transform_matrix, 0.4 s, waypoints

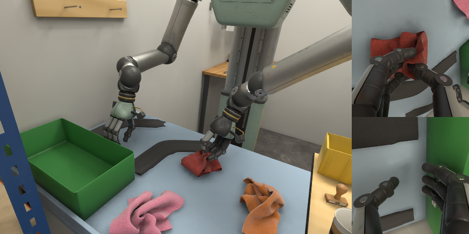R 533 -252 74, 28 0 -96, 96 0 28, 40, tips 0 -29 145, 23 28 146, 0 28 146, -23 28 146. L 407 42 66, 37 -27 -89, 73 -52 45, 0, tips 0 4 142, 23 0 143, 0 -14 148, -23 0 143. Base. Camera 995 271 506, -76 -47 -44, -55 83 5
right matrix: 0.004 0.960 0.280 0.533 1.000 -0.004 -0.001 -0.252 0.000 0.280 -0.960 0.074; gripper: 0.040; thumb: 0.000 -0.029 0.145; index: 0.023 0.028 0.146; middle: 0.000 0.028 0.146; ring: -0.023 0.028 0.146
left matrix: 0.584 0.725 0.365 0.407 0.812 -0.517 -0.271 0.042 -0.008 0.455 -0.891 0.066; gripper: 0.000; thumb: 0.000 0.004 0.142; index: 0.023 0.000 0.143; middle: 0.000 -0.014 0.148; ring: -0.023 0.000 0.143
base: 0.000 0.000 0.000

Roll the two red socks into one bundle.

right matrix: 0.005 0.960 0.281 0.533 1.000 -0.004 -0.001 -0.252 0.000 0.281 -0.960 0.074; thumb: 0.000 -0.030 0.145
left matrix: 0.624 0.680 0.384 0.391 0.781 -0.541 -0.312 0.055 -0.004 0.494 -0.869 0.047; thumb: 0.000 -0.005 0.138; index: 0.023 0.001 0.143; middle: 0.000 0.000 0.143
